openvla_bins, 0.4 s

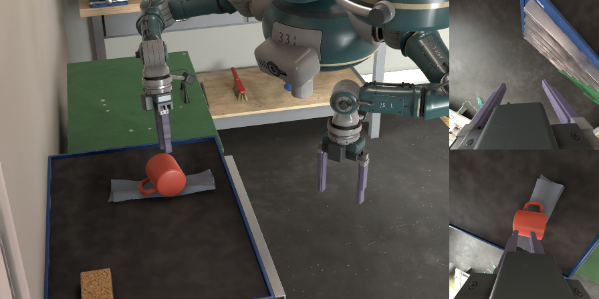R -143 -9 1803, 9 94 33, -40 -27 87, 25. L 252 91 1622, 3 86 51, -82 -27 50, 80. Camera 1036, -3 -86 -51

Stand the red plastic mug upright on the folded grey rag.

125 119 141 92 95 102 108 128 128 128 128 128 128 255
